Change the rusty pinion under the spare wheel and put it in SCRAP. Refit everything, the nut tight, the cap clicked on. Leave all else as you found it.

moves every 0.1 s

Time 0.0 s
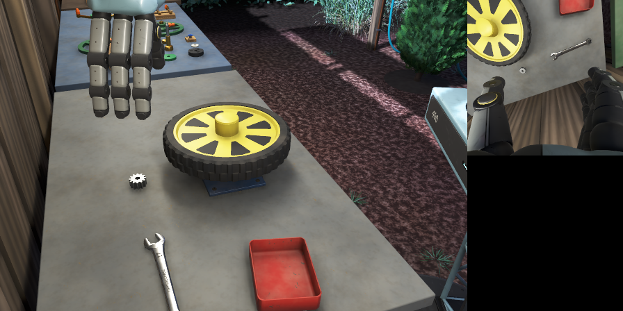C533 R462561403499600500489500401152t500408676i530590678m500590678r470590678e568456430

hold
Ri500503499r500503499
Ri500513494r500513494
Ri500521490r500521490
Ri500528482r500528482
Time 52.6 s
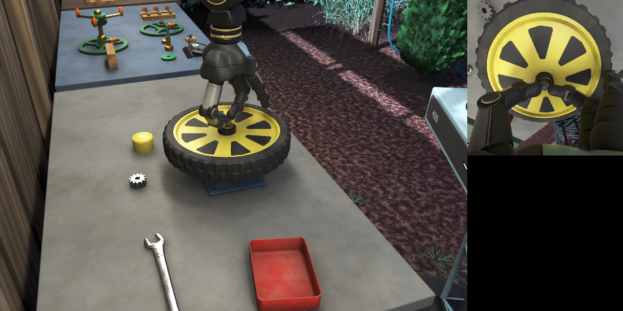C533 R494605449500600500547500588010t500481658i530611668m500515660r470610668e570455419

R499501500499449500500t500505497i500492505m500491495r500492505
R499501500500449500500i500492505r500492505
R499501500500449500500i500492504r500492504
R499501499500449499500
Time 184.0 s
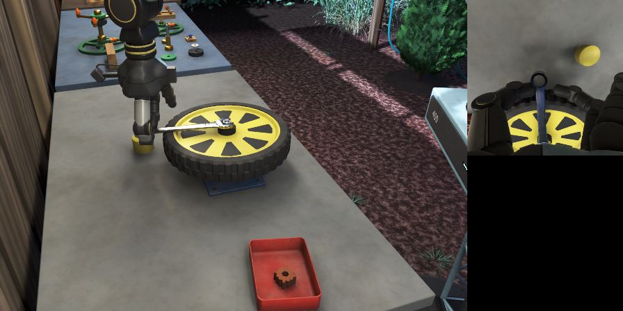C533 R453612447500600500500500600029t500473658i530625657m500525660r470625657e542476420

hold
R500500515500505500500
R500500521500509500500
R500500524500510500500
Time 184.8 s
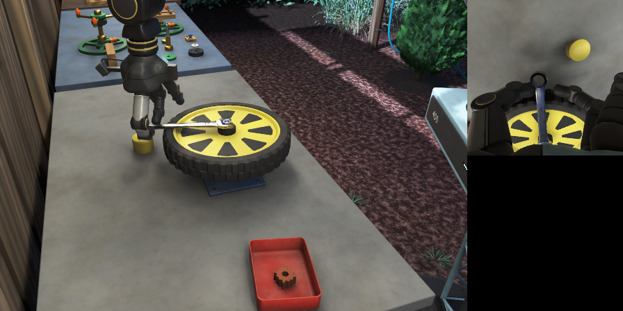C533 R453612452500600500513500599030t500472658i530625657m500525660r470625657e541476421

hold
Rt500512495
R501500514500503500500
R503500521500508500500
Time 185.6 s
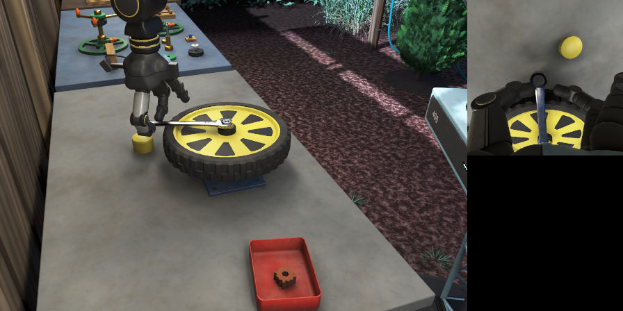C533 R453612456500600501522500598030t500472658i530625657m500525660r470625657e541477421

R504500518499506500500
R505500523499510500500
R505500522500508500500
hold
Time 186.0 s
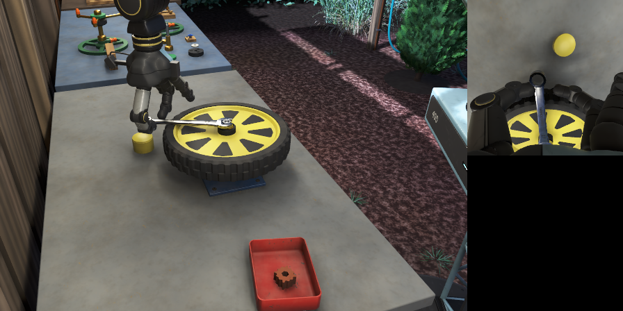C533 R454612459500600501530500595031t500471658i530625657m500525660r470625657e541477422

R503500513
R503500513499501500500t500515493
hold
Rt500516493
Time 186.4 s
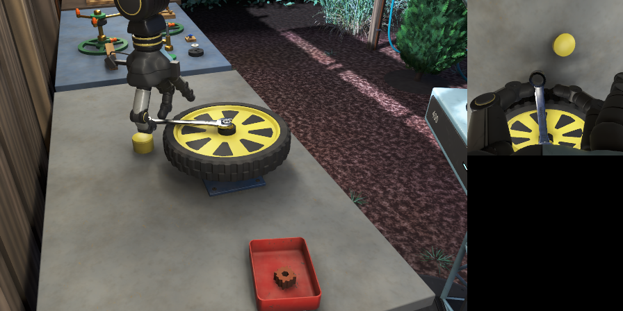C533 R454612459500600500530500595031t500471658i530625657m500525660r470625657e541477422

R501500507499497500500t500515493
R498500497499490499500
R498496492499487499500t500515493
R500489494500491500500
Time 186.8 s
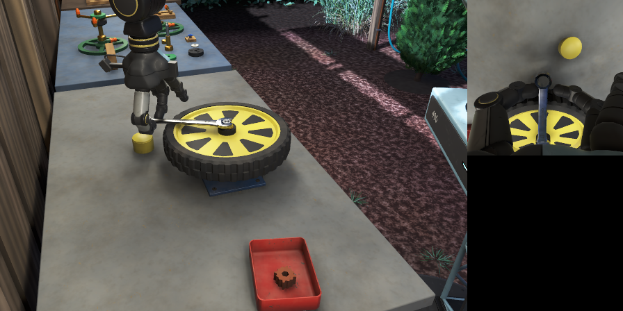C533 R453611456500600500518500598023t500479655i530625657m500525660r470625657e541477422

R507484497500495501500t500508496
R516485498t500505497
R525490497t500502499
R532494497t500500499
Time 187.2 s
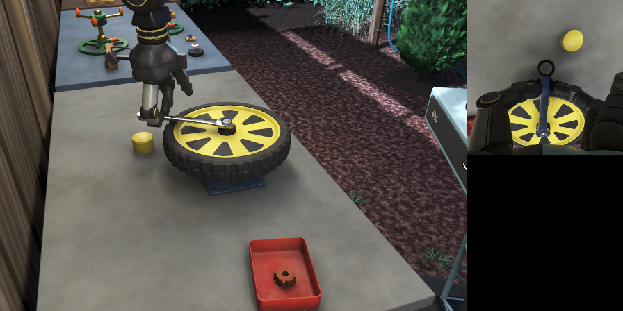C533 R459606454499600501516500599020t500481655i530625657m500525660r470625657e546471421

R535497498t500498500
R533498498499499499500t500496500
R524499499t500496501
R513499500t500495502
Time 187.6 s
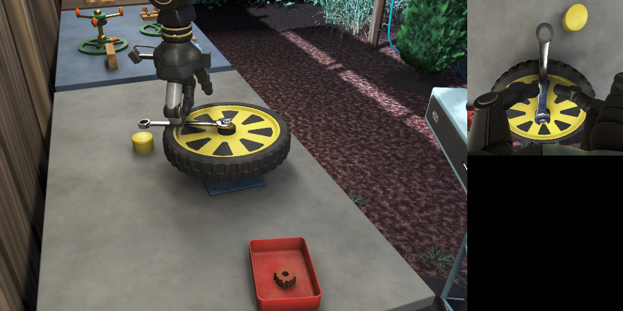C533 R471606453500600500515500599024t500478655i530625657m500525660r470625657e554465421

Rt500495503
Rt500495502
hold
hold
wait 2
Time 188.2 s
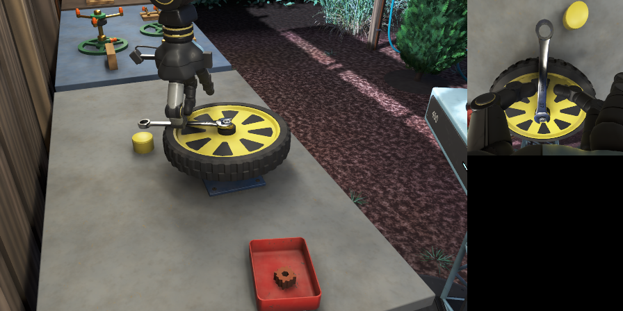C533 R471606453500600500515500599029t500472658i530625657m500525660r470625657e554465421

R502503498500498500500
R504506496500496500500
R503508496500496500500
R501508498
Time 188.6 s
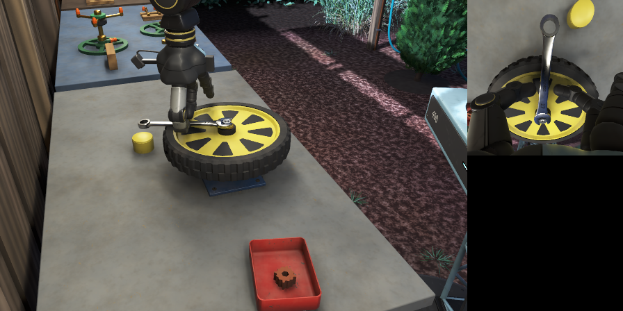C533 R472608452500600500511500599029t500472658i530625657m500525660r470625657e554465421

hold
hold
hold
hold
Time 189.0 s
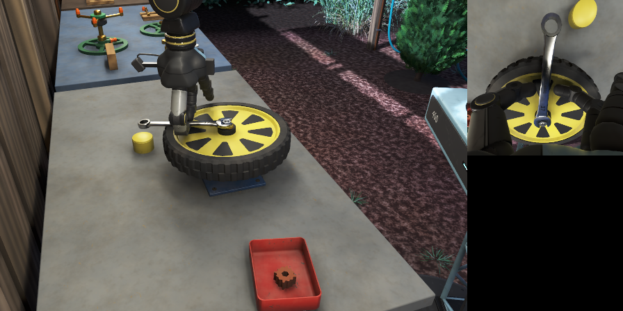C533 R472609452500600500510500599029t500472658i530625657m500525660r470625657e554465421

hold
Rt500505500m500496500
Rt500506500m500495500
Rm500495500
Rt500504500m500495500
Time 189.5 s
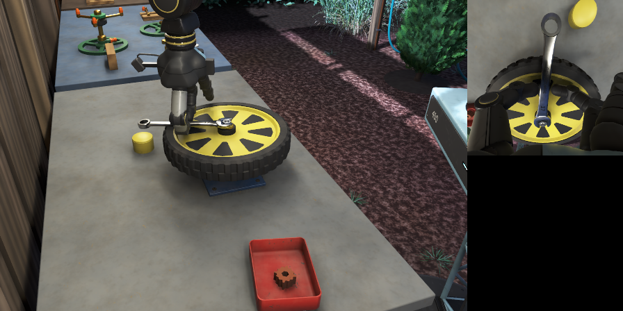C533 R472609452500600500510500599020t500477658i530625657m500521660r470625657e554465421

Rm500495500
Rt500502500m500495500
Rt500503500m500495500
Rt500504500m500500499
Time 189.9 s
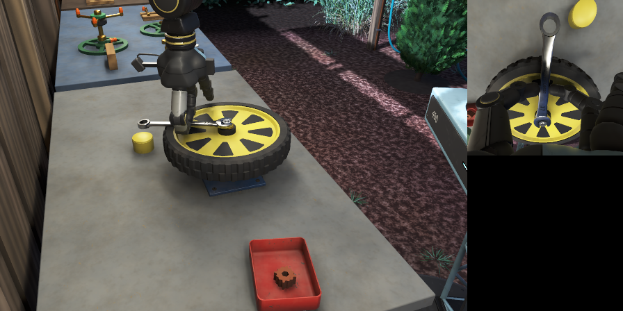C533 R472609452500600500510500599014t500479658i530625657m500516661r470625657e554465421

Rt500501499m500497498r500499501
Rt500504497i500495504m500490495r500495504
Rt500508495i500493506m500484491r500493506
Rt500509495i500493506m500483491r500493506
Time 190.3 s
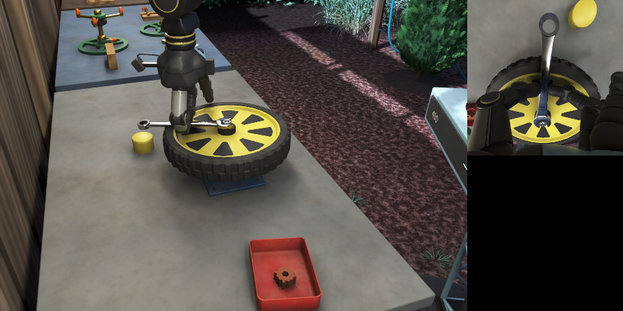C533 R472609452500600500510500599010t500480657i530620661m500514659r470620661e554465421

Ri500492506m500485492r500492506
Rt500507497i500492506m500490496r500492506
Rt500504498i500492506m500494498r500492506
Rt500502499i500493504m500497499r500493505
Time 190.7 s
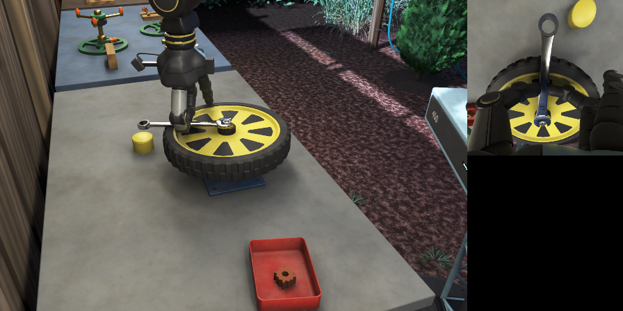C533 R472609452500600500510500599009t500480657i530611668m500513659r470616665e554465421

R500499500i500498501m500497499r500496503
R500496500i500502499r500498501
R499494499i500505497
R497493499t500504499m500496499
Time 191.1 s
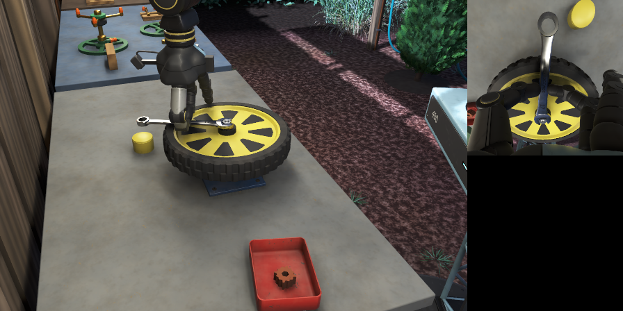C533 R472607451500600500510500599010t500480657i530613667m500513660r470613666e554465420

R494495499i500502498r500501499
R491497499
R489499499
R489499498t500504498m500495497
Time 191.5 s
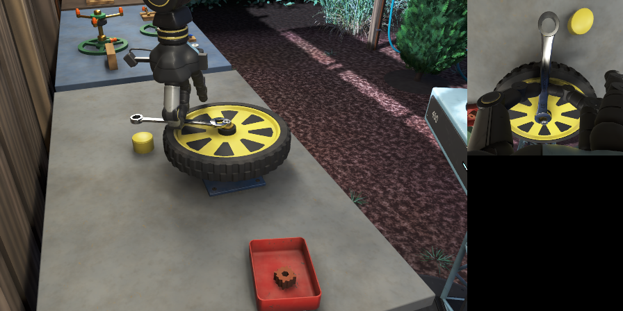C533 R468606451500600500510500599009t500481658i530614665m500514661r470614665e553466420

R489496498
R491491498
R493490499
R497493500
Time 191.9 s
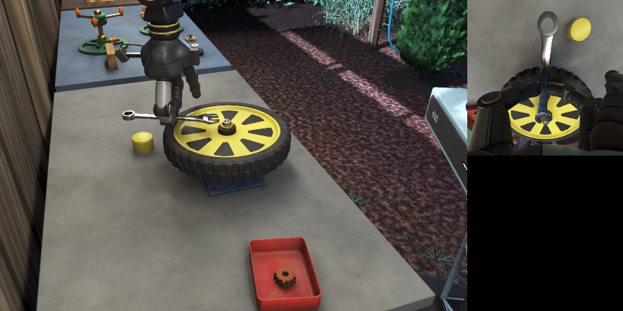C533 R465603450500600500510500599009t500481658i530614665m500514660r470614665e552467420

hold
hold
hold
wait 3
R501494489500495500500
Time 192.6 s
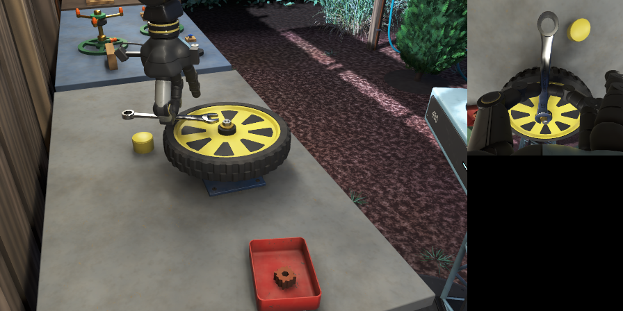C533 R465603450500600500510500599009t500481658i530614665m500514660r470614665e552467420

R501488477500489500500
R502487463501482500500
R502491457501478500500
R502495453500475500500
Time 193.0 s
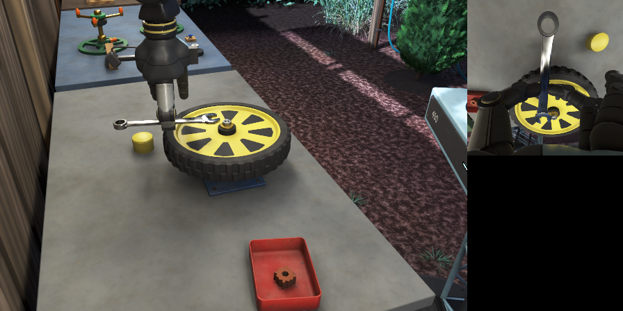C533 R465599435500600501484499599009t500481658i530614665m500514660r470614665e557464416

R503497453500473500500
R503500455500472500500
R502501456499472500500
R502503458499472500500
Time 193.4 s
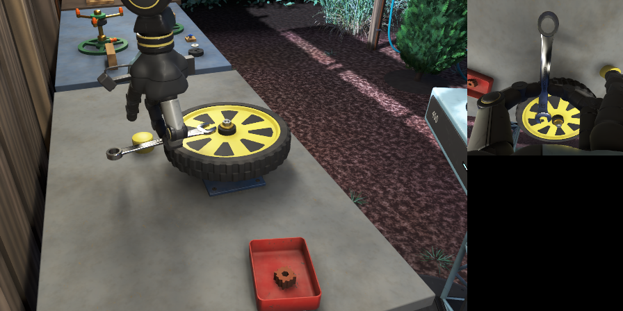C533 R466599417499600501447499585009t500481658i530614665m500514660r470614665e559462413

R503504460500471500500
R503507460500471500500
R502508461499472500500
R502510462499472500500
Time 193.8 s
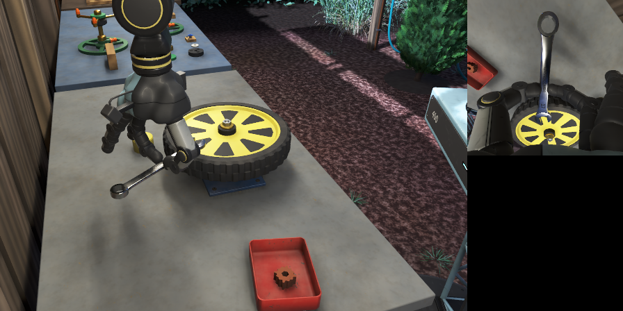C533 R467602401499600500418499557009t500481658i530614665m500514660r470614665e558463410

R502511462500472500500
R503514461500472500500
R502517462499472500500
R502522464499472500500
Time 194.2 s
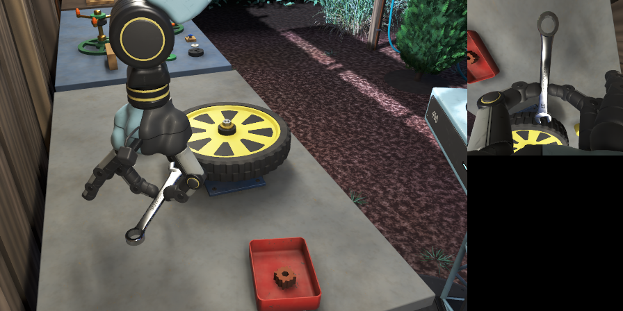C533 R467608385499600500402499520009t500481658i530614665m500514660r470614665e555466408

R502526465499472500500
R503532468500473500500
R502536473500474501500
R502540481499476501500
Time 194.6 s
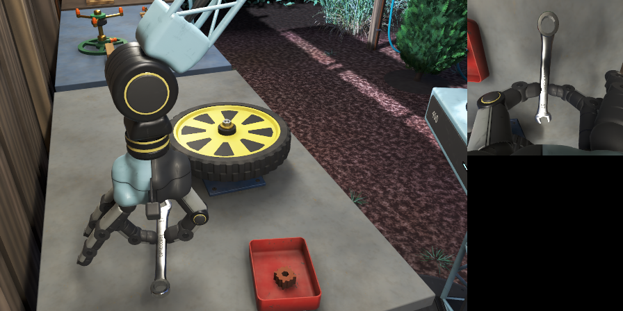C533 R468622373498600500402499481009t500481658i530614665m500514660r470614665e548473404

R501541487499480500500
R501534494499488500500
R501524498499494501500
R501515501
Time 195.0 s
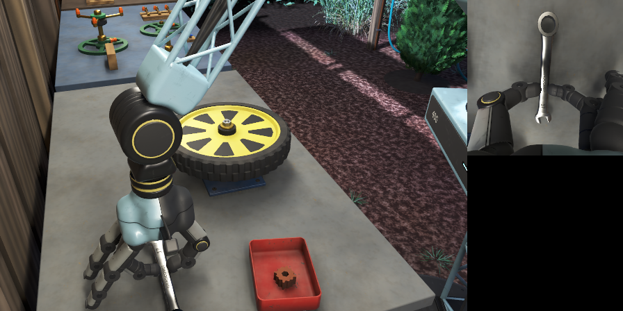C533 R468635370498600499406498466009t500481658i530614665m500514660r470614665e540480403

R500511501
R500507500
R500502500
hold
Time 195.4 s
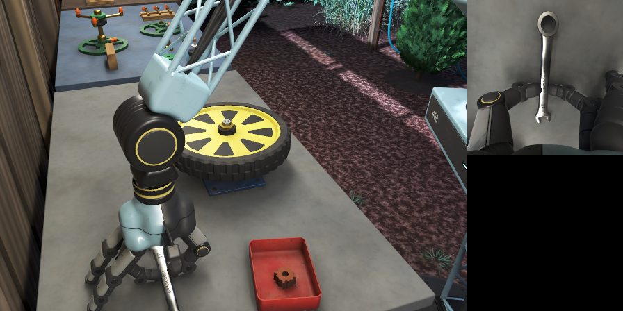C533 R468637370498600498406497466009t500481658i530614665m500514660r470614665e539482403

hold
hold
R500499500501500500500t500503499m500496498
Rt500501499m500499499
R500498500t500499500m500501500
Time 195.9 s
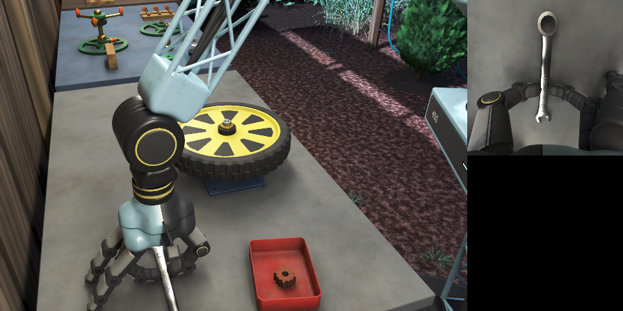C533 R468637370498600499406498466009t500481658i530614665m500514660r470614665e539482402

R500497500
R500492500t500498500m500501500
R500486500m500502500
R500479502t500496500i500504497m500505500r500504497
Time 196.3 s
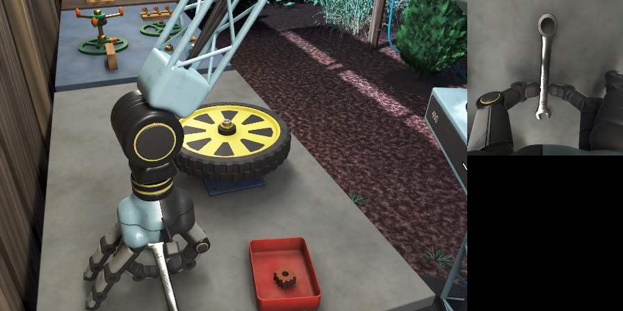C533 R468634370498600499406498466012t500480658i530614665m500515660r470614665e540480403

R499473505t500494500i500507495m500508500r500507495
R496465514t500491501i500508494m500510500r500508494
R493458525500500499500t500488502i500506495m500511500r500506495
R490457537t500488501i500503497m500512500r500504497
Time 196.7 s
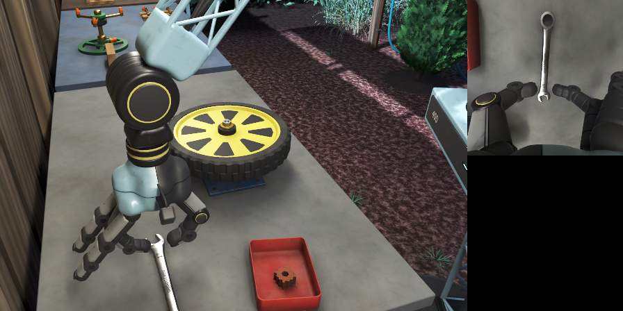C533 R467620376498600499406498466029t500472659i530622659m500525661r470622659e546473408

R488462543t500487505i500502498m500512503
R486467547t500488509i500502498m500512508
R485471550t500487514m500508510
R485476553t500489513m500511514
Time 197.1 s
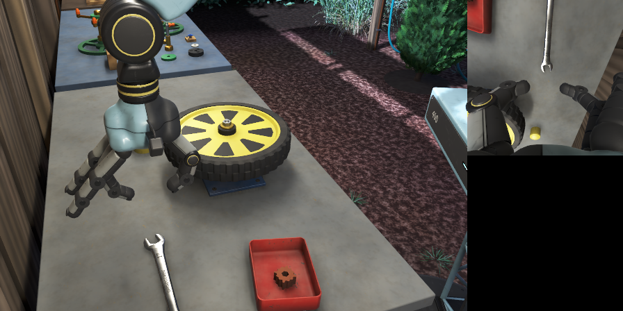C533 R462606394498600499406498466058t500458667i530624657m500539668r470624657e551468419

R485479554t500493509
R484482554t500498504m500505507
R484484555500500499500t500499502
R484488556t500501500
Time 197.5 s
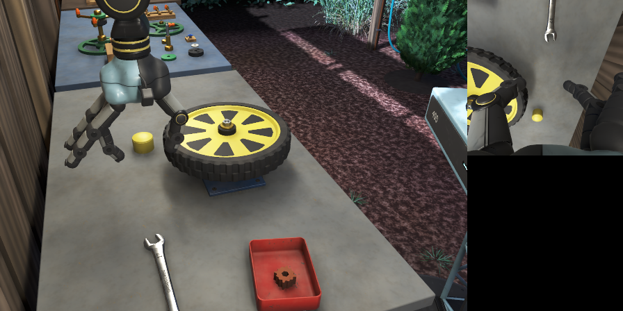C533 R456598416499600499406498466073t500450677i530625657m500547678r470624657e552467429

R484491557
R484494557
R484497557
R485502557
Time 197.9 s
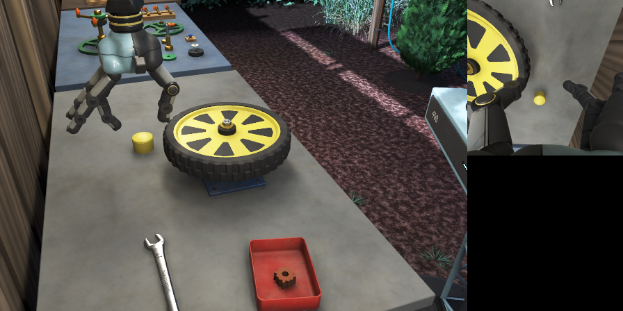C533 R449596440499600499406499465072t500451676i530625657m500547678r470624657e549469439

R485506557
R484513556
R485521553501500500500
R487532546
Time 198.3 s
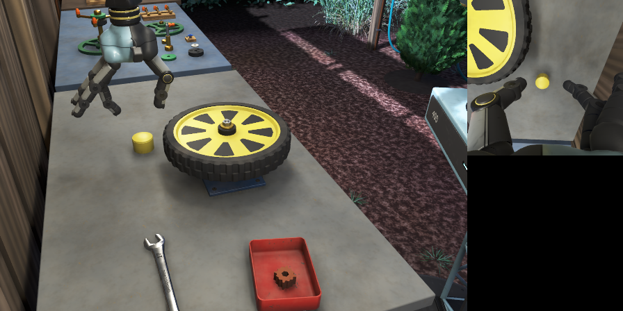C533 R443600462500600499406499465072t500451676i530625657m500547678r470624657e543477449

R490540538
R494544525
R496540514
R499525503
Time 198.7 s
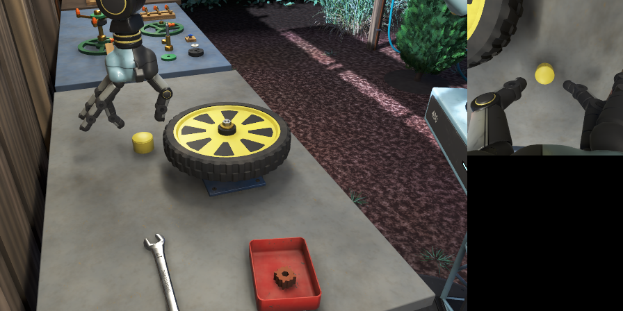C533 R440617474500600499406500466072t500451676i530625657m500547678r470624657e536487456

hold
R501500499
R500499500500500500500
hold
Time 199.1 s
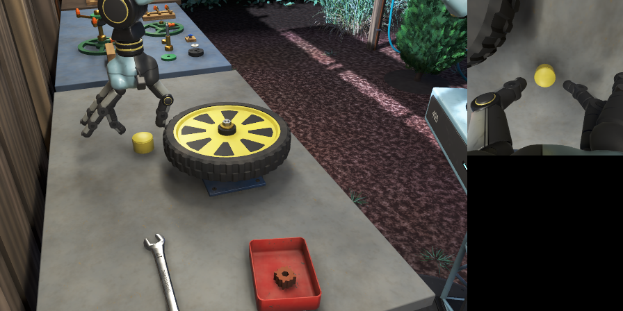C533 R440619474500600500406500465072t500451676i530625657m500547678r470624657e535488456

hold
hold
hold
R500509500t500502497m500498497
R500518500t500502500m500496500
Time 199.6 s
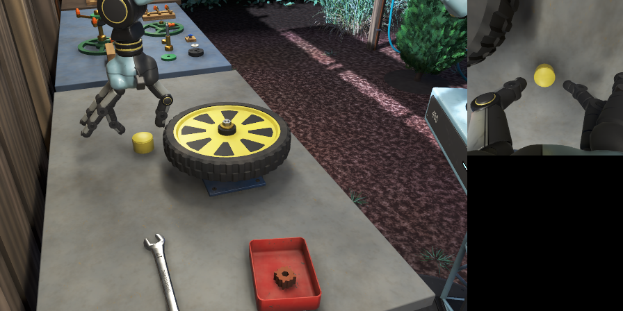C533 R440620474500600500406500466071t500452676i530625657m500546678r470624657e535488456

R500524500t500509499i500495504m500487498r500497502
R499522500501500500500t500501500i500500501m500499500r500500499
R500517500t500506499i500497503m500491498r500497502
R500512500t500510498i500494505m500486496r500494505
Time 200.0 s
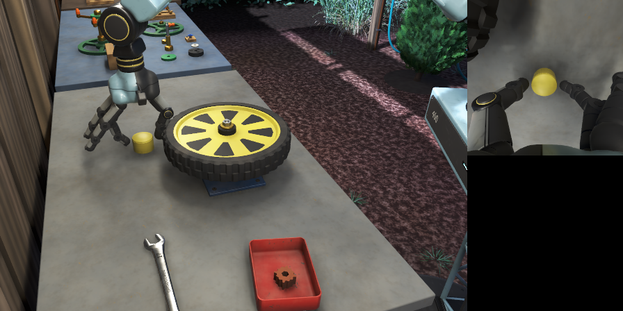C533 R440629474500600500406500465060t500456675i530623658m500539677r470623658e531493457

R500506501t500513497m500481495r500493506
Rt500496500i500503497m500508500r500503498
Rt500498500i500502499m500505501r500502499
Rt500500499i500493505m500500499r500493505
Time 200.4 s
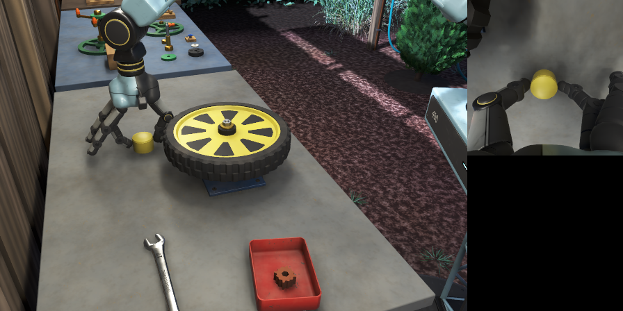C533 R440631474500600500406500466054t500459674i530621660m500536675r470622660e531494457

R501500500i500492506r500492506
Ri500491507r500492506
Rt500494499i500514489m500510500r500510492
Rt500492499m500513501
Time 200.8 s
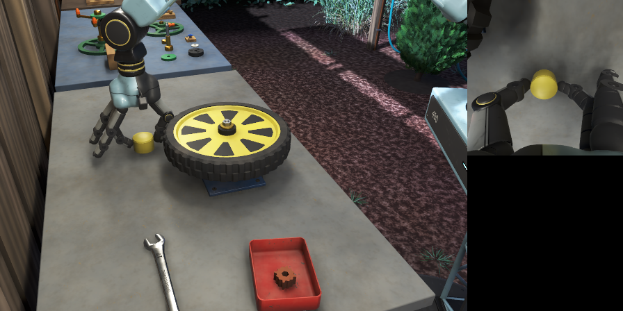C533 R440631474500600500406500466051t500460673i530611668m500534674r470615665e531494457

Ri500515488
Rt500497499i500505496m500505500
Ri500502498
Rt500504495m500496495
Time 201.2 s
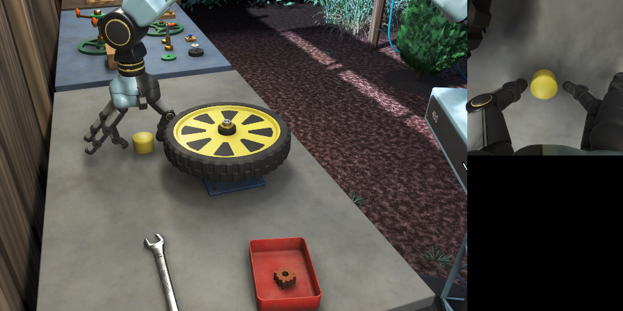C533 R440631474500600500406500466068t500454672i530624658m500545674r470624658e531494457

Rt500505492m500494492
Rt500505492
Rt500504494m500496493
Rt500502496m500496492
